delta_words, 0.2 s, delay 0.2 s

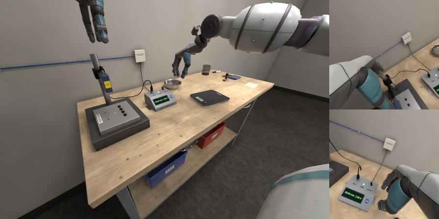R 87 179 641, -17 98 -14, -55 2 83, 36, tips 22 30 153, 30 86 154, 6 86 154. L -223 0 452, 0 100 0, 59 0 -81, 119, tips 21 14 152, 30 -130 154, 6 -130 154. Camera 360, 0 55 83, 100 0 0

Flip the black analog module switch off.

R left 92 down 21 near 21 tipnear 1 ccw 2 tipleft 2 close 1t500500500i500500500m500500500 L right 0 tipaway 0
